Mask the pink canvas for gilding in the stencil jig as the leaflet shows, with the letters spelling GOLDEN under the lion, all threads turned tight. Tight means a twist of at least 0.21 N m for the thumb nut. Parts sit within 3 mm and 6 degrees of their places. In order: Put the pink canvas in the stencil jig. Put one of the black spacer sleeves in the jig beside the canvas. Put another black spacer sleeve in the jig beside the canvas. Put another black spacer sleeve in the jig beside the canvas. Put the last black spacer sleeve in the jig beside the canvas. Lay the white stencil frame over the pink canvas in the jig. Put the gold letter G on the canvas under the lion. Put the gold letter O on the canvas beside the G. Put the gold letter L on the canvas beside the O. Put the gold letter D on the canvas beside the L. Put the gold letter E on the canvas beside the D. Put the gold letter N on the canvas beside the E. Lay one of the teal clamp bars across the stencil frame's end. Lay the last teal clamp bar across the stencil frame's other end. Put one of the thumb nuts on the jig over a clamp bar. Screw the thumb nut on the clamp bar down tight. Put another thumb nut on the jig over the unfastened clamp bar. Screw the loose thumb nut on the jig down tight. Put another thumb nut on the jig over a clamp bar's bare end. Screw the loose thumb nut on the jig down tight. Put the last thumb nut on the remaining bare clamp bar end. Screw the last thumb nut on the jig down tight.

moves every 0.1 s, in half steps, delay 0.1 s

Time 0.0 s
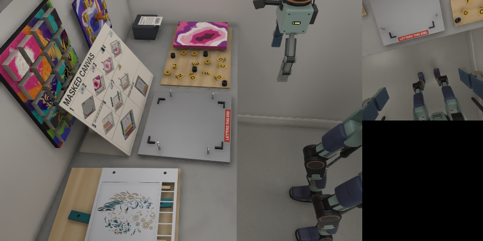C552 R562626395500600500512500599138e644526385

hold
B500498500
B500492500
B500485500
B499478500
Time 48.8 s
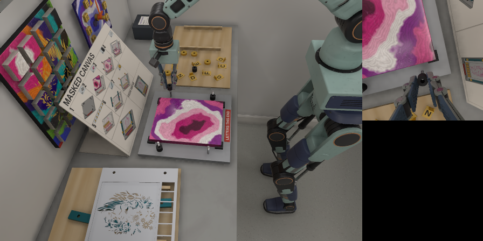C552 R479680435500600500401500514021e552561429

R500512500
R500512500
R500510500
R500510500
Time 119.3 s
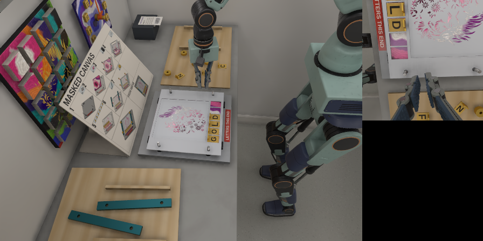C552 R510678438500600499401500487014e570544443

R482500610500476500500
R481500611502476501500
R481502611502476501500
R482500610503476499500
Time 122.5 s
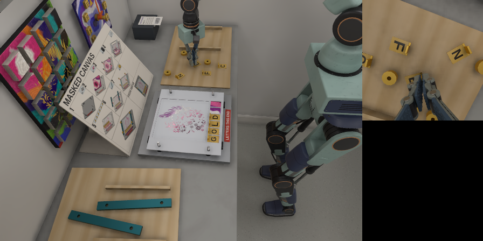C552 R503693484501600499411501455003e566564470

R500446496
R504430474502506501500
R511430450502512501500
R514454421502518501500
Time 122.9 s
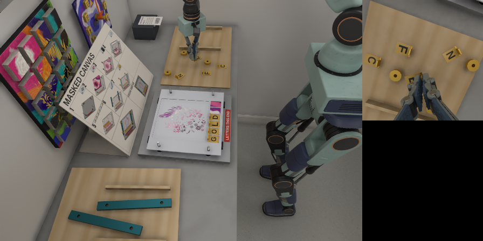C552 R504680479500600501409500459003e571554465

R519482403502522501500
R520498394502524501500
R522500391501526503500
R523500394502526501500
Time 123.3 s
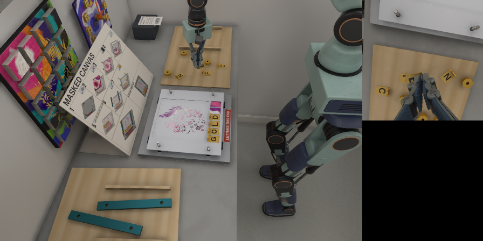C552 R508677457498600502403499476003e572545451

R520500394502524501500
R519500391502524501500
R521500392501526503500
R522500395502526504500
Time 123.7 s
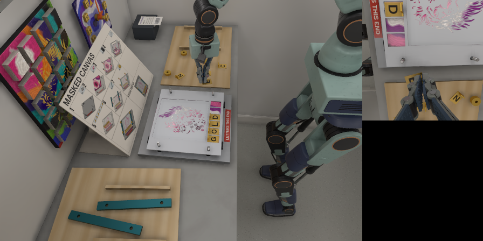C552 R512677433497600505400497494003e572541437

R522500395502524501500
R518504405502522501500
R514512419502520501500
R510524447500514500500
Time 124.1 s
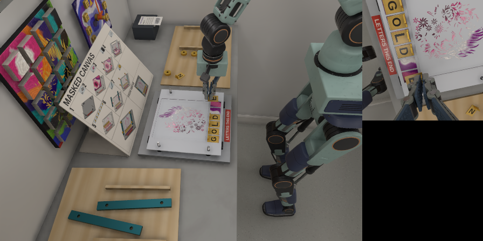C552 R516678413496600507401496511003e571539423

R506532473
R503522492
R500508500499500502500
hold
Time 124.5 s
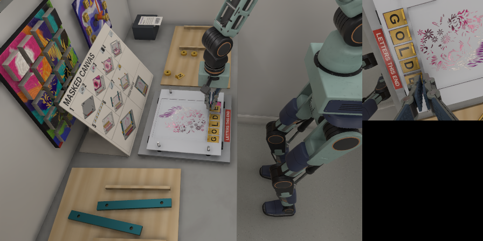C552 R517683409497600507401496514003e568542421

hold
hold
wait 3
R500504500
R500508500
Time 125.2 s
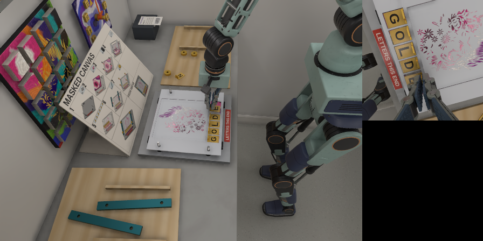C552 R517683409496600507401495514003e568542421

R500510500
R501508498
hold
R503502499498500499500
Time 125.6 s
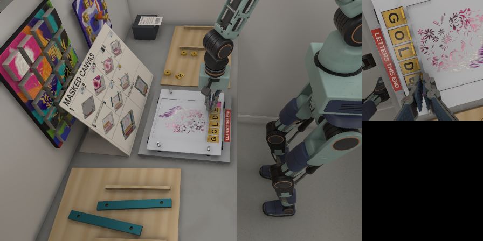C552 R517685409496600507401495514003e567542420

R501502498495500497500
R500504500492500495500
R498506503490500494500
R500506504490500496500
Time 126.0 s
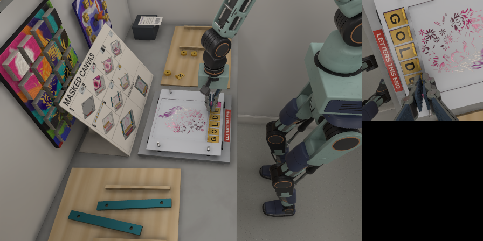C552 R517686409500600502401499514003e565544425

R498502503494500498500
R500500500
hold
hold
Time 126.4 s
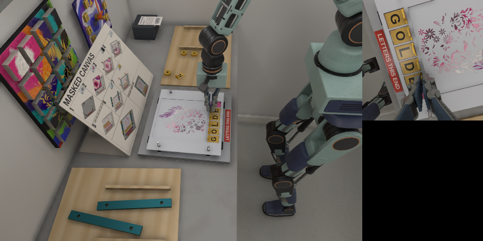C552 R517686410500600499401501514003e565544427

hold
R500500500500500500510
R500500500500500500508
hold
hold
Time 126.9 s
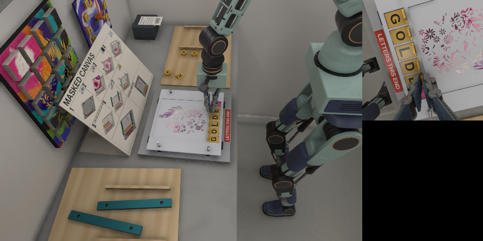C552 R517686410500600499401500514014e565544427

R500496500
R500474500
R497456505500498500500
R485458528500488500500
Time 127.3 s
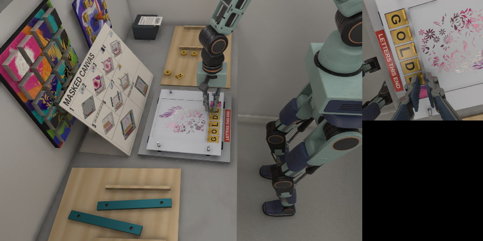C552 R517683410500600499401500514014e568542428

R468476553500476500500
R458492570501468498500
R456500574501466498500
R456500574500464500500
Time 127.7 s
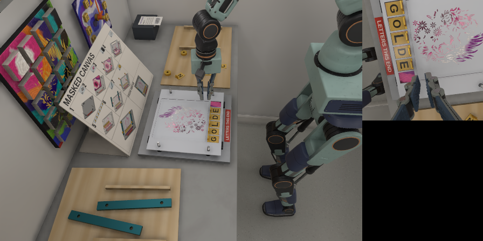C552 R510678422501600500400501495014e567544437

R456500574499464502500
R454500575499464502500
R454500575502466501500
R454500575502466501500
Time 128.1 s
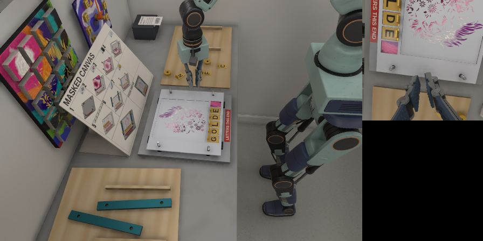C552 R500678438501600499405500469014e565550448

R456500574502464501500
R457500575502464501500
R456502574500466500500
R460510567500468500500
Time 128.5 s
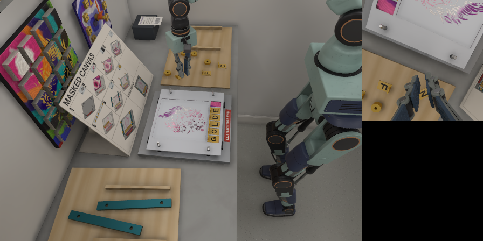C552 R491678454501600500417501445014e561558458

R464520557501472503500
R477532535501482503500
R490538515
R498526503
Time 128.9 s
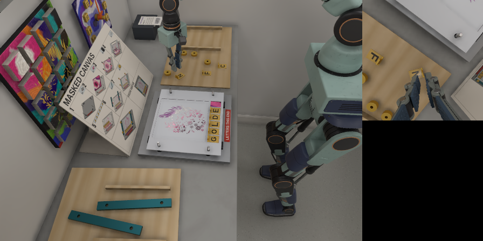C552 R485683465501600499427500431014e558567463

R500508500
hold
hold
R500516500500502500500
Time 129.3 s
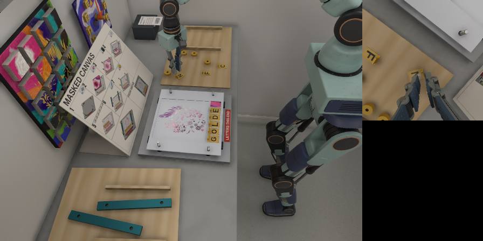C552 R485685465501600500427500432014e558567463

R501532498500504500500
R499538497500504500500
R498534499
R499518502
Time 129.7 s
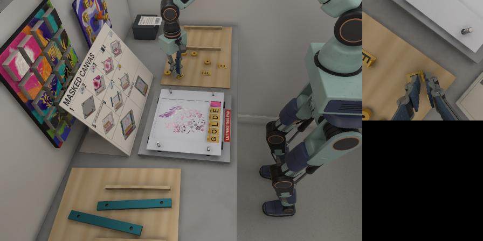C552 R485692465501600500426500433014e555571463

R502506501
hold
hold
hold
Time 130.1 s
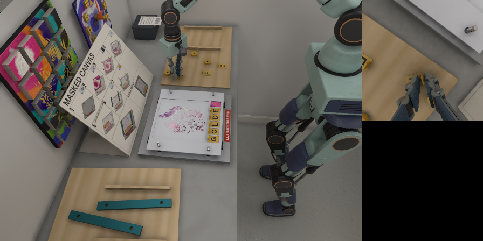C552 R485693465501600500425500433014e555571463

R500500500500500500486
hold
hold
hold
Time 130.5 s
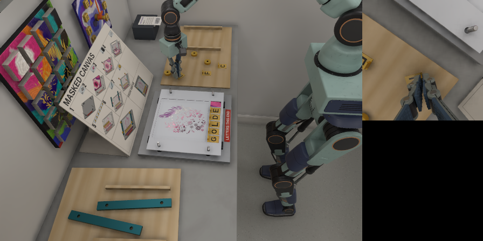C552 R485693465501600500425500433003e555571463

hold
hold
R500486500
R500462500
R505440492500504500500
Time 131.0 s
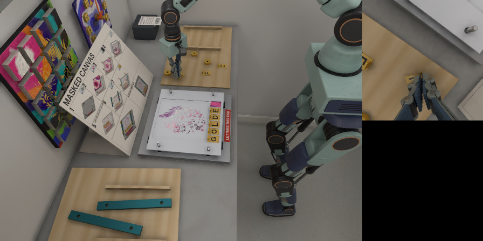C552 R485691465500600500425500433003e557569463

R518428476500512500500
R531440458502522501500
R541466443502530501500
R546490435502534501500
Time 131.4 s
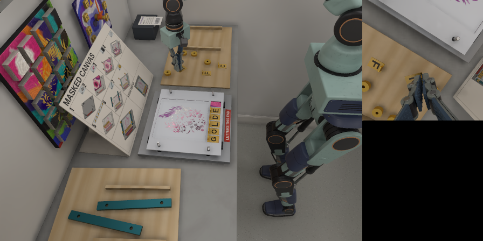C552 R489678458499600501418500443003e563556457

R546498435502536501500
R548500431502536501500
R549500434502536501500
R549500434503536502500
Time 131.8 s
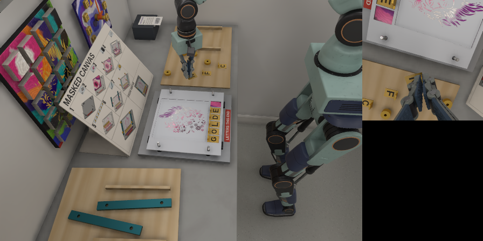C552 R500677443498600503406499467003e567547446

R549500434503536502500
R547500433501534503500
R547500433501534503500
R547504437502534501500
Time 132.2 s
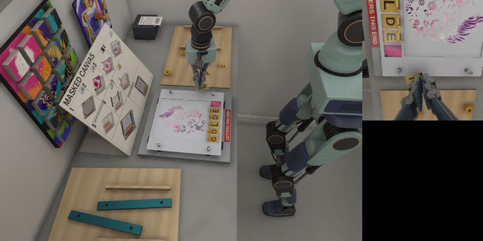C552 R510677429496600505400497493003e571541434

R540508445502530501500
R530518457500524500500
R518528476500514500500
R506528490
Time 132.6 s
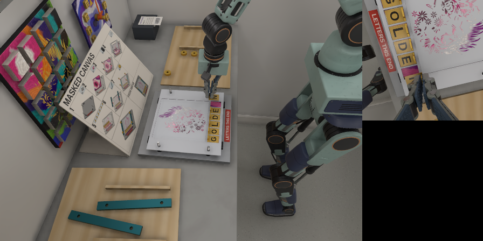C552 R518680418496600507401496513003e571540426

R502514497
R500502500500500500500
hold
hold
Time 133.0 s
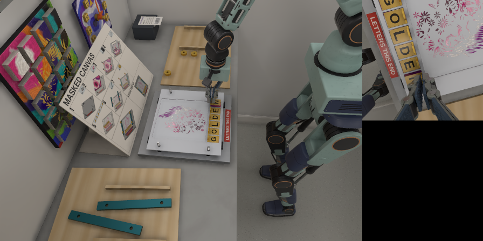C552 R518683417497600507401496514003e569541425

R500500500
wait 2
R500502500
R500506500
R500508500
R500508500
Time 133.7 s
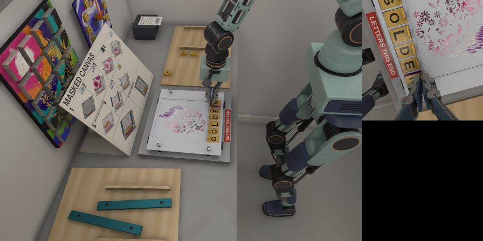C552 R518684417497600507401496514003e569541425

R501508498
R502504497
R502502497497500501500
R500502500494500498500
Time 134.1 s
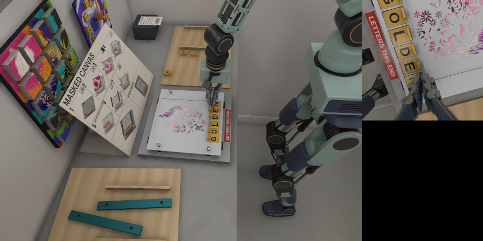C552 R519685417496600507401496514003e568542425

R499504502492502495500
R498506503490500494500
R498504503492500495500
R499502502494500498500
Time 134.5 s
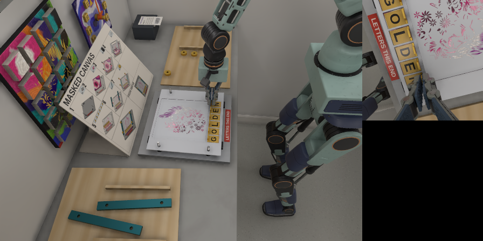C552 R518686418500600500401500514003e566544431

hold
hold
hold
hold
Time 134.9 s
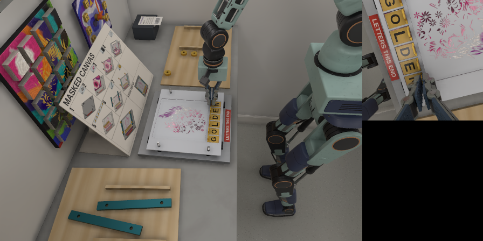C552 R518686418500600499401500514003e567544432

R500500500500500500510
R500500500500500500508
hold
hold
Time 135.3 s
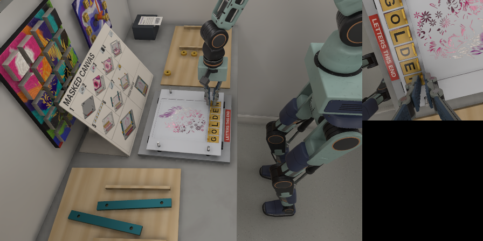C552 R518686418500600499401500514014e567544432

R500496500
R500474500
R496454502500506500521
R471458515500532500500
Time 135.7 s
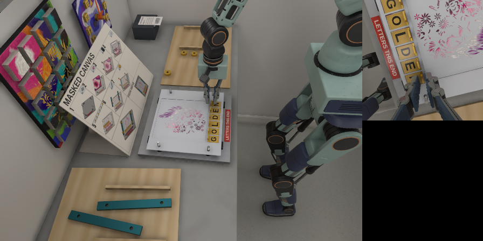C552 R518681418500600499401500516016e570541432

R441474529501562498500
R423488536501580498500
R419494538500584500500
R420494539500584500500
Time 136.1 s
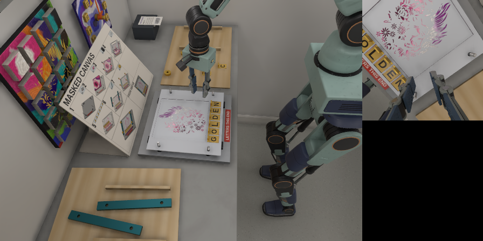C552 R503677425501600500423501564035e565545431

R419496538500586500500
R419496538502586501500
R424496537502580501500
R439496530502566501500
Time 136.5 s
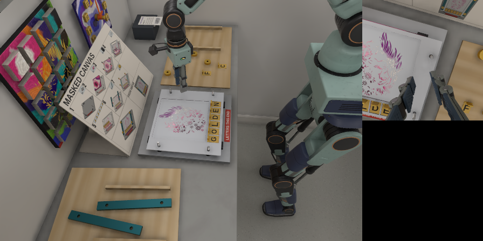C552 R486676433501600499477501597035e556553429

R456500521502546501500
R476500511501524503500
hold
hold
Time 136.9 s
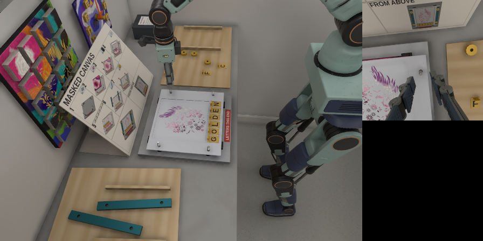C552 R480676436501600500499500600035e553557429

hold
R500500500500500500500
B500502500
B500504500
B501507500
